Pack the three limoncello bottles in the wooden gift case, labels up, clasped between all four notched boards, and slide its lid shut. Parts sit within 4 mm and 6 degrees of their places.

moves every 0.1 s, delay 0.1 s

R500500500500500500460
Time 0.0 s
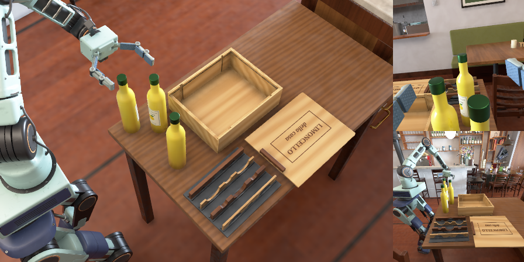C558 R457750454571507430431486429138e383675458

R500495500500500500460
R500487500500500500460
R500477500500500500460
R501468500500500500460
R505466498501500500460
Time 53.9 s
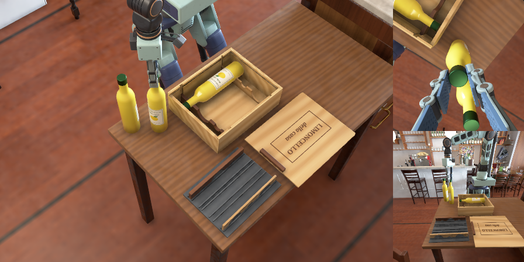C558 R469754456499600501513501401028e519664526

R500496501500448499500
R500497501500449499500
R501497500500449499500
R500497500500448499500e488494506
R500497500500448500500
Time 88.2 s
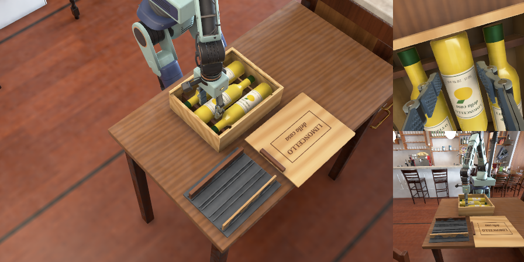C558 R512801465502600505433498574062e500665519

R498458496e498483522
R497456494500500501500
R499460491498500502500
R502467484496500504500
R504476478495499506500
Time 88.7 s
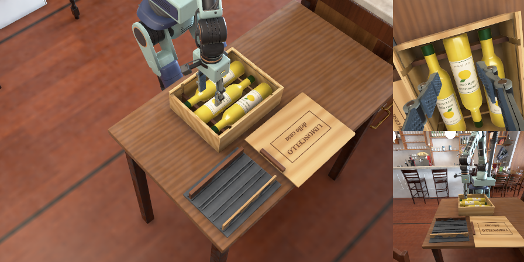C558 R511779461499600501433499574062e500658530

R505485477495499506500
R505493482496500504500
R503497489498500503500
R501500495
hold
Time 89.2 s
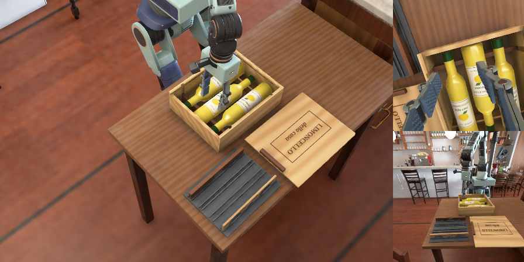C558 R513775453492600496433498574062e503659529

hold
hold
B502502500
B508508500
B515514500
B517516500
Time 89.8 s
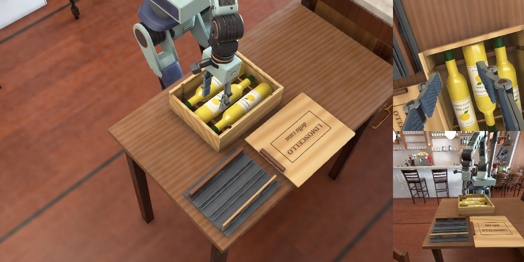C558 R516775453492600496433498574062e508659528

B512511500
hold
hold
hold
hold
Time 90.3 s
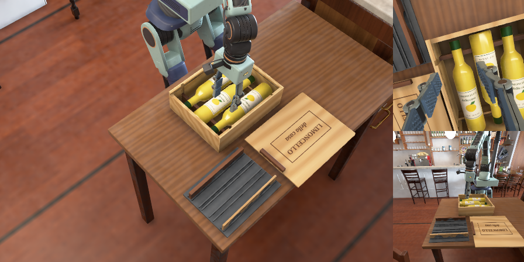C558 R522775452492600496433498574062e512659528

hold
hold
R502500492
R505500483499500501500
R509500472497500504500
R512499463494500506500
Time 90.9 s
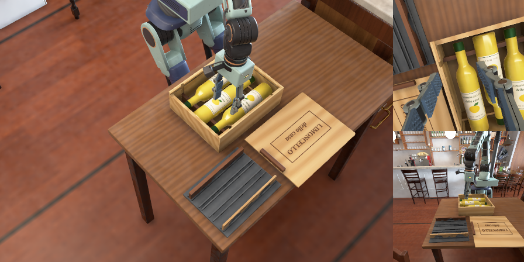C558 R523775448491599495433498574062e513660525

R514499455491499509500
R514499451489499511500
R516499449488499511500
R515499449488499511500
R515499449488499511500
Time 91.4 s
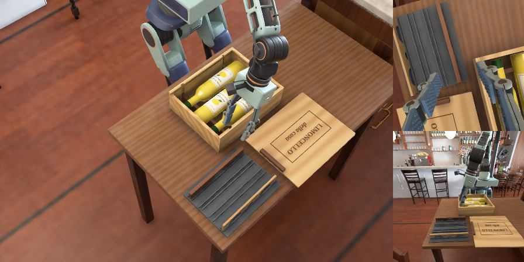C558 R530774424475595480432498574062e525672515

R516498448488499511500
R515498450488499511500
R514500452488499511500
R512507460489499510500
R509515468491499508500
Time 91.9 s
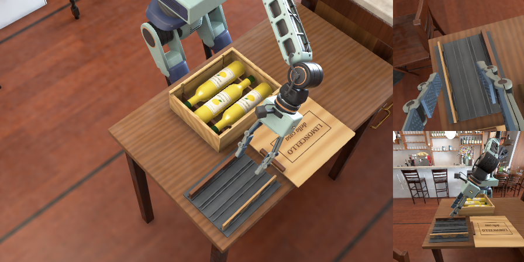C558 R539773397457582461432499573062e540694504

R505524478493499507500
R503530486494499505500
R502526493496499503500
R501517498
R500508499499499500500
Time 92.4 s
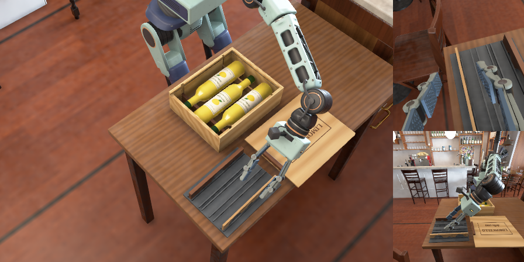C558 R542786386449571452431499573062e546713499

hold
hold
R500508501500500500463
R500518501
R499528500
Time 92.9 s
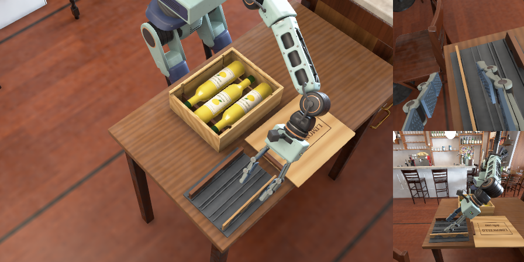C558 R542789386449571451431500572062e547714499

R499533499499500500500
R499533500
R501527500
R501520500
R500515500
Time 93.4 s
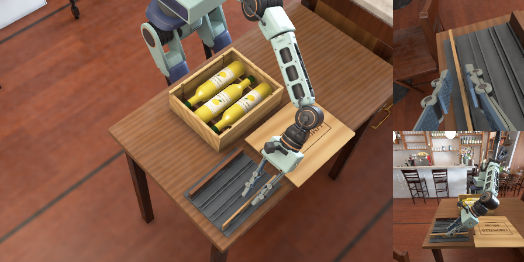C558 R542806386449571451431501572025e548726497

R499508500500500500500
hold
R500500500
hold
R500500500500500500475
hold
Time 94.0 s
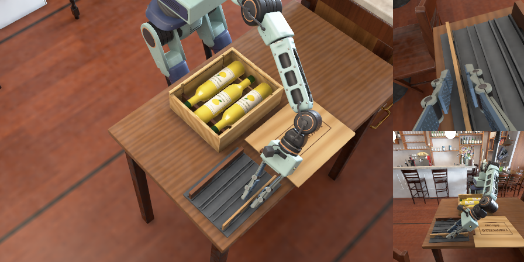C558 R542809386449570451431501572025e548728497

hold
hold
hold
hold
R500499500
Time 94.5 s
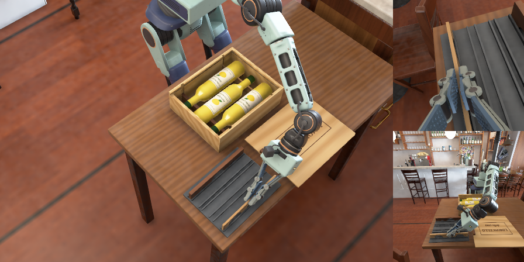C558 R542809386449570451431500572005e548728497

R500494500
R500486500
R501475500
R501467501
R500462504500502500500
